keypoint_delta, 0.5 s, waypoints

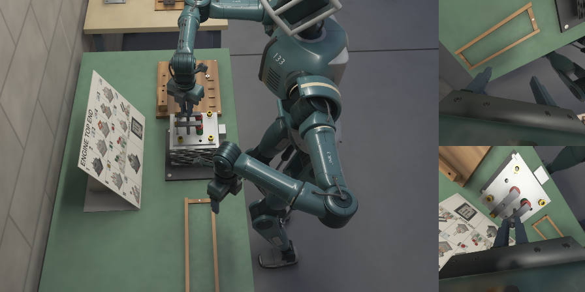R -100 1151 1054, -1 100 1, 89 1 -45, 13. L 26 1171 726, 0 100 1, 61 -1 79, 82. Base. Camera 1382, 1 79 62, 100 -1 0

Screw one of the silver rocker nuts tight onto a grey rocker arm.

R502509490505499494495499501 L500500500
